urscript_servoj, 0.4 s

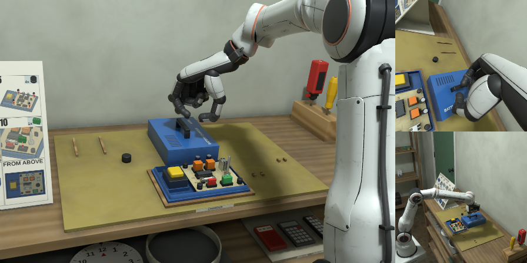R joints 23 16 90 17 68 -89, 655 -123 933, -1 1 -100, 85 53 -1, 10, tips 25 44 155, 25 89 157, 9 61 105, -14 57 94, -30 55 85. Torso joints 346. Base. Camera -108 389 1310, 75 -52 -41, -53 -84 9
servoj([0.4072, 0.2742, 1.5651, 0.3037, 1.1860, -1.5526])
rq_move(237)
set_thumb([0.025, 0.044, 0.155])
set_index([0.025, 0.089, 0.157])
set_middle([0.009, 0.061, 0.105])
set_ring([-0.014, 0.057, 0.094])
set_little([-0.030, 0.055, 0.085])
set_torso([0.346])
set_base([0.000, 0.000, 0.0000])

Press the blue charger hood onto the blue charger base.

servoj([0.4015, 0.5402, 1.1980, 0.1784, 1.6157, -2.0256])
set_index([0.025, 0.089, 0.156])
set_middle([0.009, 0.062, 0.105])
